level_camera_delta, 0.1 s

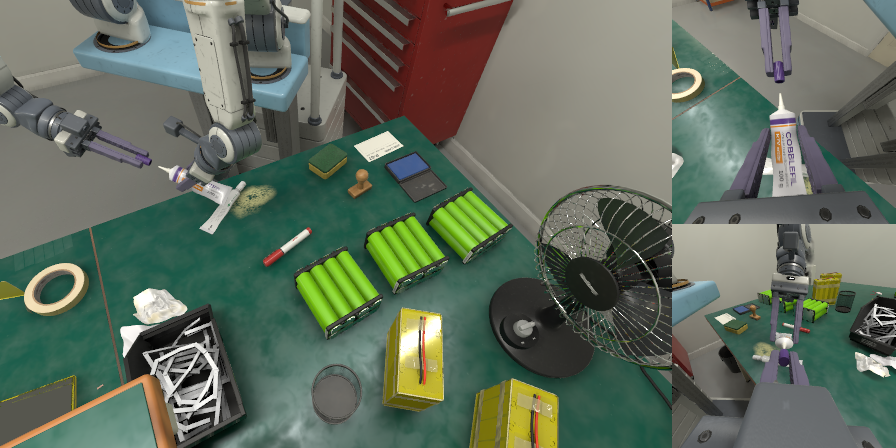R -388 539 520, 91 36 -18, -25 15 -96, 14. L -296 573 500, -62 73 29, 26 -16 95, 39. Camera 1456, 4 83 56, 100 -4 0

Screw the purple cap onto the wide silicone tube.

R501500500500500500495 L500500500500500500495
